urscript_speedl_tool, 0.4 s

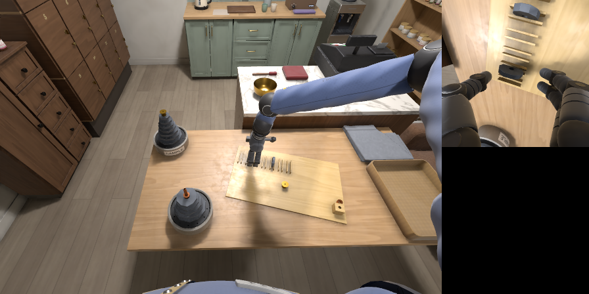R 157 823 644, -4 98 20, -6 20 -98, 95, tips 0 -60 177, 15 58 178, -15 58 178. Base. Head 0 50. Camera 1727, 0 77 64, 100 0 0

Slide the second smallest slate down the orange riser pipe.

speedl(in_tool([0.004, 0.002, 0.024, 0.00, 0.00, 0.00]), a=5)
rq_move(95)
set_thumb([0.000, 0.000, 0.000])
set_index([0.000, 0.000, 0.000])
set_middle([0.000, 0.000, 0.000])
set_base([0.000, 0.000, 0.000])
set_head([0.00, 0.00])
